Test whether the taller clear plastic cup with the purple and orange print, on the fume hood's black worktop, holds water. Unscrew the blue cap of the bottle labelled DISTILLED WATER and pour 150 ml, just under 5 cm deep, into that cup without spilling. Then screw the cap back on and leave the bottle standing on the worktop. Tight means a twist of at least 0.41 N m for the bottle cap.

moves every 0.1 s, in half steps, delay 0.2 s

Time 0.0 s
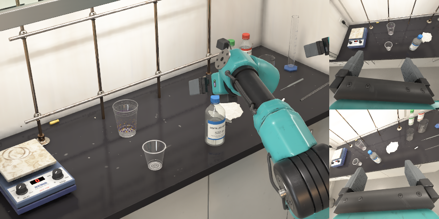C530 R612678651439549563577518561094 L521671578444548567583527549094

hold
R498498503495504504500 L502506507
R491496509486510509500 L506518519503502500500
R482496514474518518500 L510534537504504498500
R474496518466528527500 L512548551505506496500
R465494524455536534500 L516560566508508496500
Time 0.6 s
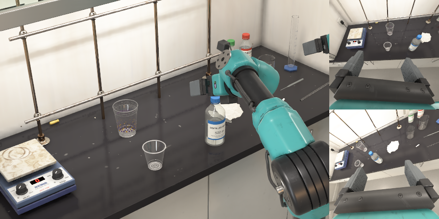C530 R610677652440550562579526555094 L522673581445548569583526549094

R461494526447540538500 L519566573508508496500
R457496528445544541500 L521572580509508494500
R456496527445546541500 L521572577509510494500
R454498526444548539500 L521572577508510496500
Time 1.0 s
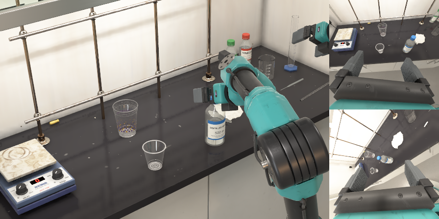C530 R603676658442556559577561517094 L525687595450546574587521546094

R452502525446548537500 L521572577508508496500
R451504523446550537500 L522570578511508495500
R452504522446552537500 L521570577511508495500
R450506521446552537500 L521570577509508494500
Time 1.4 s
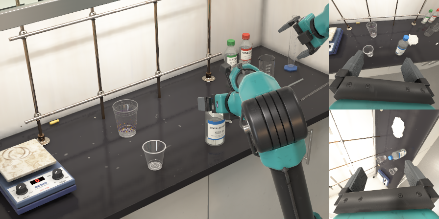C530 R592676663445563554553577463094 L530702613457542580590515541094

R449508519447552535500 L519570576508508496500
R449510519448554534500 L521572577510508497500
R448512517449554532500 L521572577511508495500
R448516514448556531500 L519570579511508495500
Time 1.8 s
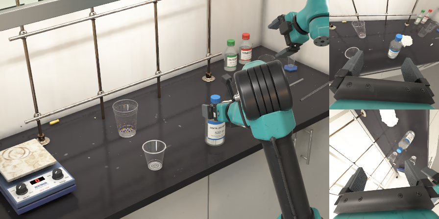C530 R581678668447570548509561421094 L534718630464538585593509535094

R446516513448556531500 L518568577511506495500
R449516512452552529500 L517566572508506496500
R456514510458546524500 L514560565508506496500
R465512507467536518500 L512546551507504498500
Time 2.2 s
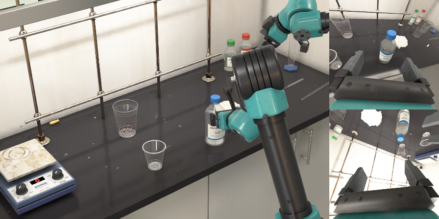C530 R570681671449575541462524411094 L539733647471533590595503530094

R475510504477526511500 L508532536506504499500
R486506502486516505500 L503516520
R494502501495506504500 L499506509
L499500502
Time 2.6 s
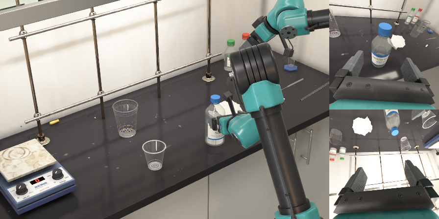C530 R563684672450579537439499421094 L541742657475530592597500526094

R500500500
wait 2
L500502500
L496514505503500500500
L492530511504500501500
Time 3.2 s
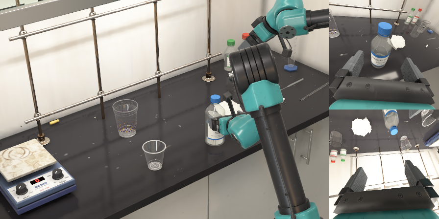C530 R563684672450578537438497421094 L541743657475529592597500526094

L486552519506500502500
L482564529510500503500
L480558545509500501500
L479544556506500502500
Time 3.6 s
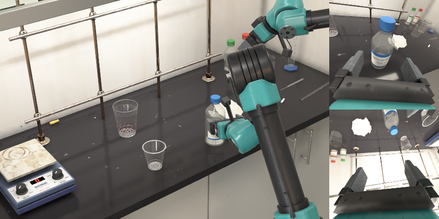C530 R563684672450578537438497421094 L539749660475527593597500526094

L485526551
L488514541502500501500
L492506531
L493506527
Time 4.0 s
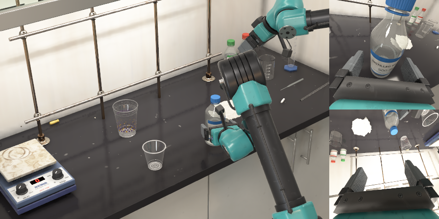C530 R563684672450578537438497421094 L535759670475522594597500526094

L497504515
hold
hold
L500500500503500500494
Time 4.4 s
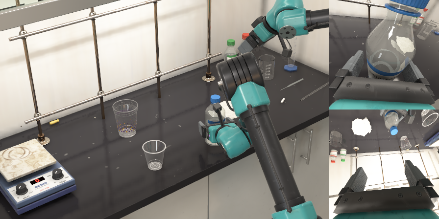C530 R563684672450578537438497421094 L534760676475521594597500526094

hold
L500500500500500500494
L500498500500500500494
L500500500500500500494
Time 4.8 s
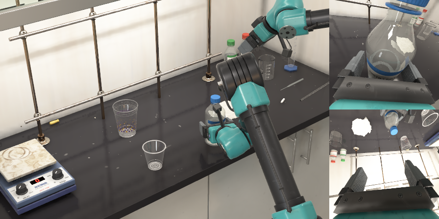C530 R563684672450578537438497421094 L534760676475520595597500526088

L500500500500500500494
L500500500500500500494
L500500500500500500494
L500500500500500500494
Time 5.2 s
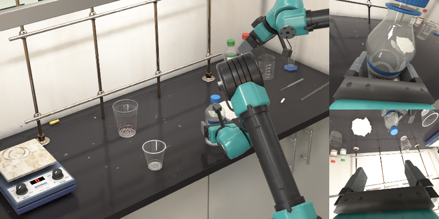C530 R563684672450578537438497421094 L534760676475520595597500526076

L500500500500500500494
hold
L500500500500500500494
hold
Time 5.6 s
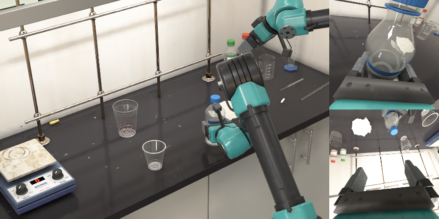C530 R563684672450578537438497421094 L534760676475520595597500526069

hold
R492504501492510504460 L500490500
R479508502481522509500 L497478500
R465514504469534515500 L486466499499498504500
R455516504460546518500 L474462498500498510500
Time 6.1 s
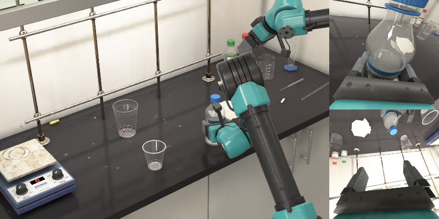C530 R562684672450579536434493425083 L534759676475521595597500526069

R445522504451556519500 L456466495503498517500
R439526502447562521500 L440474494501498523500
R434530502446566520500 L433476493501498526500
R436530500447566518500 L433476493501498526500
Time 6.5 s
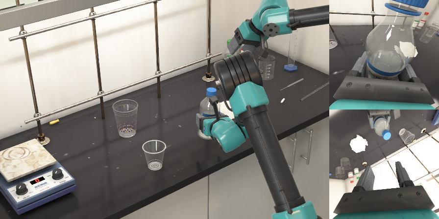C530 R551689673451582528416463460054 L526752675472518594596509527069

R435532497447564515500 L432478495502496524500
R436532496447566515500 L432476495502496524500
R436534496446566513500 L433476493501498526500
R436534493445566511500 L436476493501498526500
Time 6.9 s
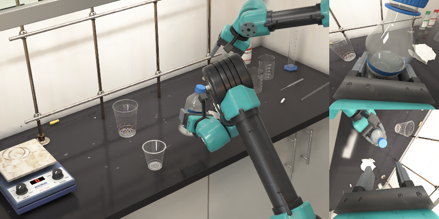C530 R537695673451585518417448522054 L512747674467511594592527529069

R437536491446566510500 L445480494502498521500
R440536491450562508500 L454484496501498518500
R450532491456552505500 L465488497499498514500
R459526492465542504500 L474490498500498510500
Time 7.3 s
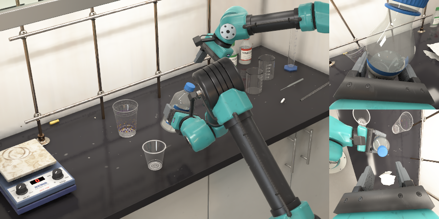C530 R523703671451587507447463576054 L499743673464505593585542531069

R472518494474532501500 L488494499
R479514495480522500500
R490506497490512500500
hold
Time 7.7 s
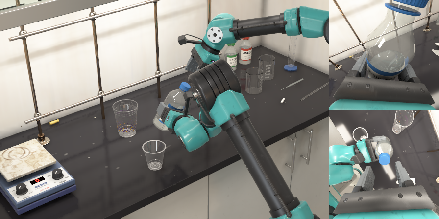C530 R515708670450587501473484595054 L494741672463503593582547532069

hold
hold
R492514501
R482530501
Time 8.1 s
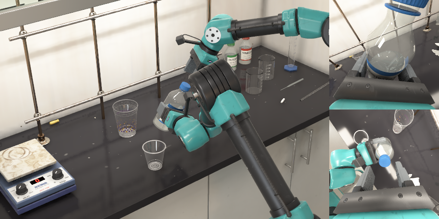C530 R514709670450587500476486596054 L494741672463503593582547532069

R477540501
R479538502
R482534501
R487522501
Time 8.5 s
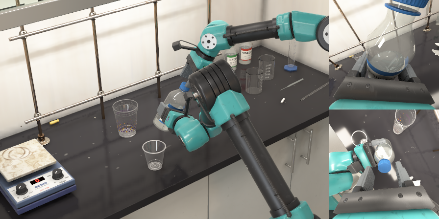C530 R510715670450587500476486596054 L494741672463503593582547532069

R493512500
hold
hold
R500500500500500500492
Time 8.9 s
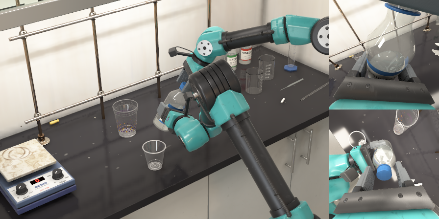C530 R508720670450587500476486596054 L494741672463503593582547532069

hold
hold
R500500500500500500492
hold
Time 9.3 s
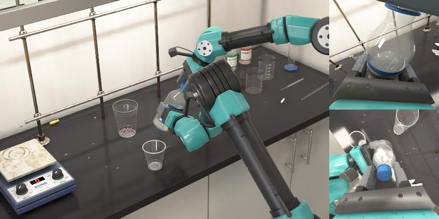C530 R507720670450587500476486596046 L494741672463503593582547532069

R500500500500500500492
hold
R500498500500500500492
hold
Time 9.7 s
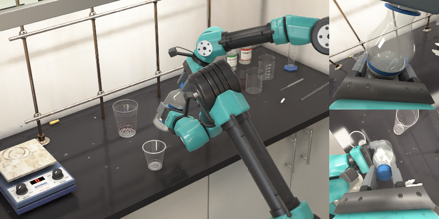C530 R507720670450587500476486596033 L494741672463503593582547532069

R500500500500500500492
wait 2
R500498500510484500500
R500498500522464501500
R502500501532444501500 L502500501499504502500
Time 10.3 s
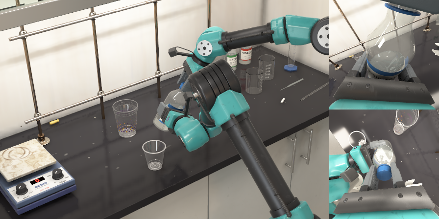C530 R507720670450587500476486596033 L494741672463503593582547532069

R502500501542430501500 L502500501497506500500
R500498500549418501500
R500498500552410501500
R500498500553408502500
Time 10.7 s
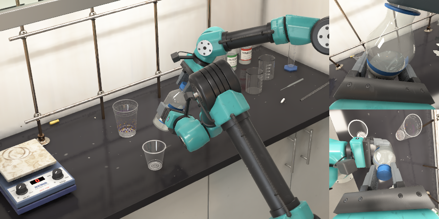C530 R508720670450587500444468577033 L494741672462502592582547533069

R500498500553410502500
R500498500553410502500
R499498502553408502500
R499498502553408502500 L501500498
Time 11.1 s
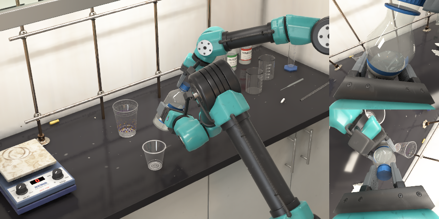C530 R508720670451587500413451509033 L494741672463503593582547531069

R499498502553408502500
R497498500554408505500
R497496500552410503500
R497496500552410503500
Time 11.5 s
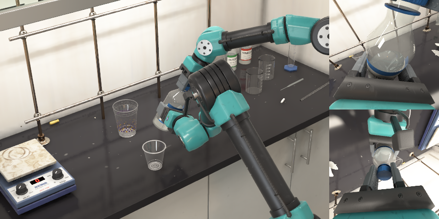C530 R508720670451587499434463435033 L494741672463503593583547532069

R497496500552408503500
R498496499552408503500
R498496499554408505500
R497498498552408503500
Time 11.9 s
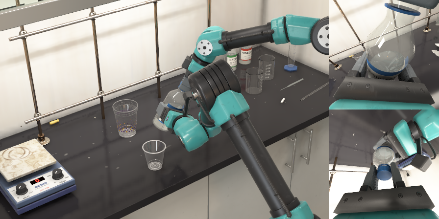C530 R508720670451587500493496400033 L494741672463503593583546532069

R497498498552408503500
R497498498552408503500
R498496499552408503500
R498498499550408502500
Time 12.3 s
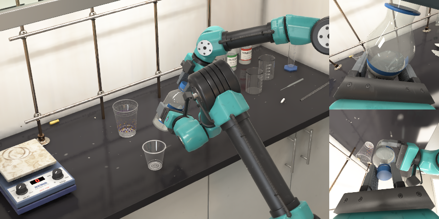C530 R508719670451587500557532425033 L494741672463502593583546532069

R500498497550408502500
R498498496550408502500
R498498496550408502500
R500498497550410502500
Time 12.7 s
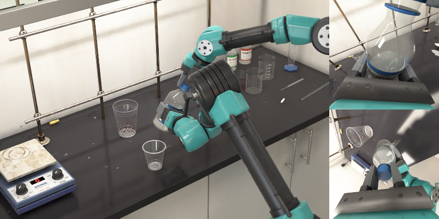C530 R508719670451587500587549494033 L494741672463502593583547531069

R500500497543420502500
R501500498534440500500
R504492498520464500500
R510482497
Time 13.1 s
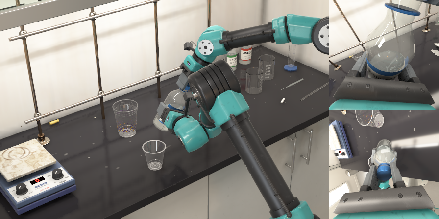C530 R508719670450587500567539563033 L494741672464502593583547531069

R516472499
R520464500500500500500
R520466500
R516474499
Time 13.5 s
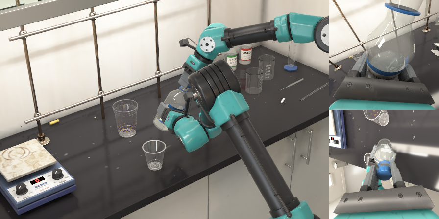C530 R510716670450587500556532577033 L494741672463503593582547531069

R510484500
hold
hold
L485496497498496503500
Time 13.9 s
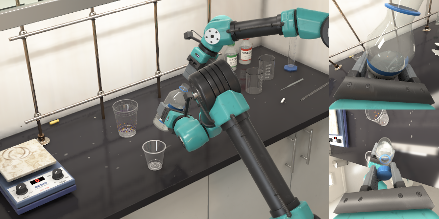C530 R513710670450587500556532577033 L494741672463503593582547531069

L468492494495494506500
L447486488491492509500
L431482482489488512500
L418480480488484513500
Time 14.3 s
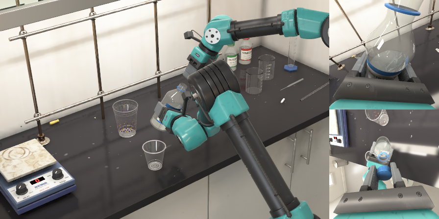C530 R513710670450587500556532577033 L491741671461504592580550532069

L414480479487484515500
L414478479487484515500
L412478478485484514500
L411480480484482515500
